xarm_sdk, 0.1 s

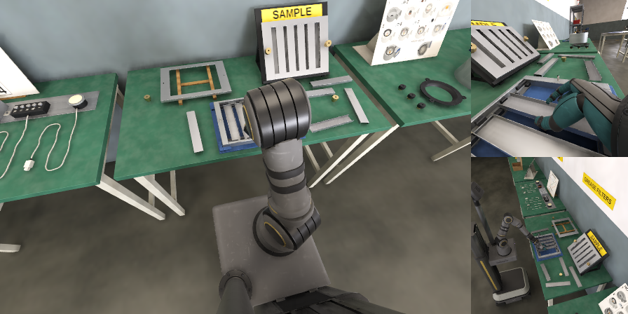R 507 -106 28, 77 1 -64, 0 -100 -1, 19, tips 14 17 104, 13 61 105, 6 37 53. Base. Camera 5 144 601, 49 -11 -87, -22 -98 0
arm.set_servo_cartesian([506.6, -105.5, 28.2, -178.9, -50.0, -0.8])
arm.set_gripper_position(203)
arm.move_thumb(13.6, 17.3, 104.5)
arm.move_index(13.2, 60.8, 105.1)
arm.move_middle(5.6, 37.4, 52.6)
base.move(0.0, 0.0, 0.0)

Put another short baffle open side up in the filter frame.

arm.set_servo_cartesian([506.5, -106.3, 37.9, -178.8, -50.0, -0.9])
arm.set_gripper_position(40)
arm.move_thumb(13.8, 28.4, 102.0)
arm.move_index(14.3, 48.8, 102.5)
arm.move_middle(5.6, 37.4, 52.5)
